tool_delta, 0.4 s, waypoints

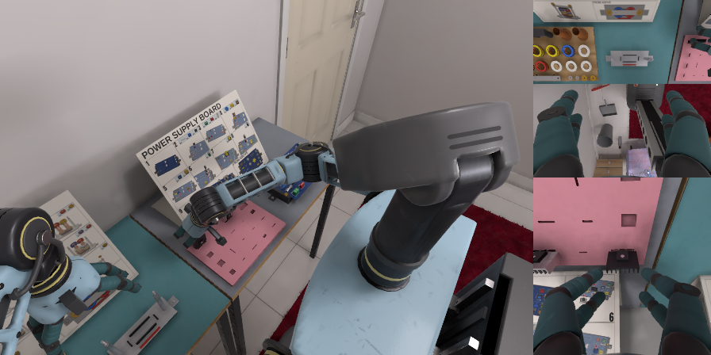R -200 749 477, -34 91 25, -60 0 -80, 49, tips 19 -33 131, 19 32 131, -19 32 131, -19 -32 131. L -269 496 163, 0 100 0, 61 0 79, 112, tips 19 66 131, 19 -66 131, -19 -66 131, -19 66 131. Base. Camera 814, 1 73 68, 100 -2 0

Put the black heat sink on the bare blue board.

R504500508500500500501t500500500i500500500m500500500r500500500 L500500500 B500500500
